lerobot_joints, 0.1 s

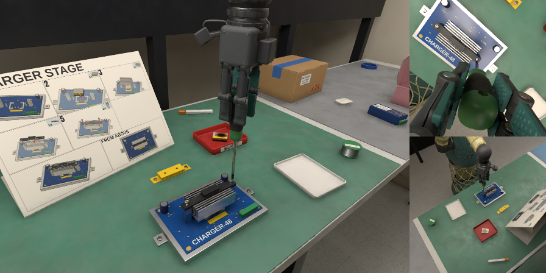R joints 162 -8 9 89 5 -72 152, 724 -68 241, 1 0 -100, 61 -79 0, 31. Torso joints 469. Base. Camera 341 163 440, 79 -34 -51, -38 -92 3
{"j1.pos": 162.4, "j2.pos": -7.6, "j3.pos": 8.8, "j4.pos": 88.6, "j5.pos": 4.6, "j6.pos": -72.5, "j7.pos": 151.9, "grip.pos": 28, "t1.pos": 469.5, "forward.pos": 0.0, "left.pos": 0.0, "turn_left.pos": 0.0}

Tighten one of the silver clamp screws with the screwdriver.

{"j1.pos": 161.4, "j2.pos": -1.8, "j3.pos": 15.4, "j4.pos": 88.7, "j5.pos": -3.4, "j6.pos": -72.5, "j7.pos": 133.3, "grip.pos": 20, "t1.pos": 469.0, "forward.pos": -0.1, "left.pos": 0.0, "turn_left.pos": 0.0}
